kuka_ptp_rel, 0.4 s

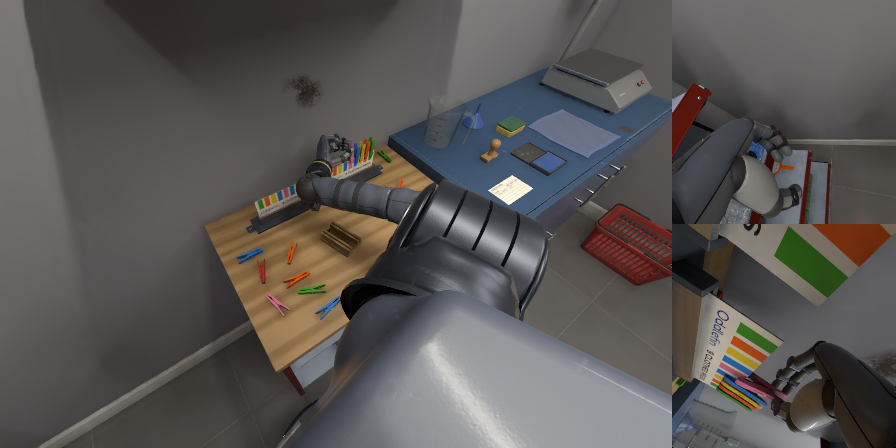R joints 5 49 -16 84 -40 -83 15, 427 -678 148, -41 -91 -6, 91 -41 4, 7, tips 14 34 123, 24 57 125, 6 56 125, -10 43 56, -22 41 51. L joints 53 67 -55 111 48 -71 53, 551 350 211, 0 0 -100, -98 -19 0, 36, tips 15 -21 124, 24 -72 125, 6 -73 125, -10 -40 66, -21 -39 60. Torso joints 810. Base. Head -58 52. Camera 90 -64 664, 33 -53 -79, -85 -53 0

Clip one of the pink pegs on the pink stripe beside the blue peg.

R: PTP_REL {A1 0.25, A2 -0.68, A3 -0.46, A4 -1.29, A5 -0.70, A6 0.49, A7 0.88}
R: GRIP(0.0)
L: GRIP(36.2)
